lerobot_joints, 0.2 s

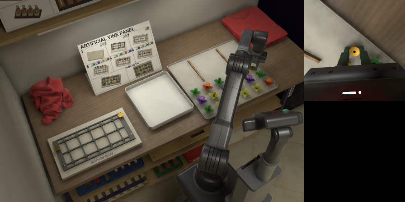R joints 53 68 33 0 79 0, 446 -619 19, 0 0 -100, -80 -60 0, 25. Torso joints 411. Base. Camera -438 561 1520, 53 -30 -79, -55 -84 -5
{"j1.pos": 52.9, "j2.pos": 67.9, "j3.pos": 32.8, "j4.pos": 0.0, "j5.pos": 79.2, "j6.pos": 0.2, "grip.pos": 23, "t1.pos": 411.3, "forward.pos": 0.0, "left.pos": 0.0, "turn_left.pos": 0.0}

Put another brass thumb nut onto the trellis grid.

{"j1.pos": 52.9, "j2.pos": 67.3, "j3.pos": 32.4, "j4.pos": 0.0, "j5.pos": 80.2, "j6.pos": 0.2, "grip.pos": 18, "t1.pos": 411.4, "forward.pos": 0.0, "left.pos": 0.0, "turn_left.pos": 0.0}
